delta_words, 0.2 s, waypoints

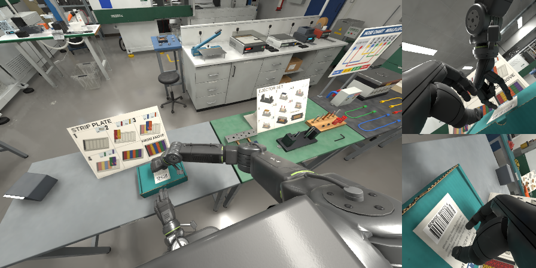R -207 647 301, -11 95 29, -93 0 -36, 19, tips 14 17 105, 12 61 105, 6 37 63, -8 33 55, -18 33 50. L -155 615 174, -37 50 78, 26 87 -43, 18, tips 12 -24 105, 20 -54 105, 5 -55 105, -8 -34 55, -18 -33 50. Base. Head -19 50. Camera 728, 0 77 64, 100 0 0

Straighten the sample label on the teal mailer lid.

R right 7 down 11 near 18 tipaway 0 close 1t499501500i501499500m500500499l499500498 L near 1 tipaway 0 open 1t500500500i500500500m500500500r500500499l500500500 B500500500 E504500
